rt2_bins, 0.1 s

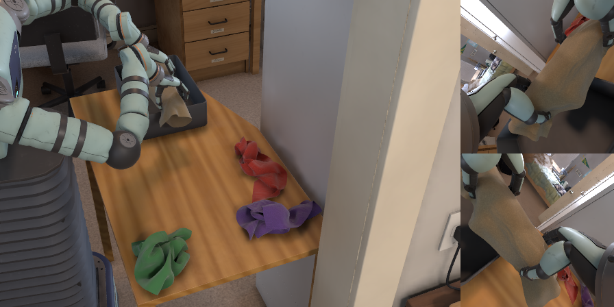R 484 62 940, -1 0 -100, 94 33 -1, 50, tips 14 8 105, 17 71 105, 3 70 105. L 467 200 941, 0 0 -100, -100 8 0, 36, tips 12 -16 104, 18 -68 105, 3 -62 105. Base. Camera 367 -1332 1877, 16 76 -63, 98 -20 0

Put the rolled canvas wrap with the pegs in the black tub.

0 129 139 128 128 128 128 144 128 128 128 128 128 128 128 128 128 128 138 128 127 128 128 188 128 128 128 128 128 128 128 128 128 128 128 128
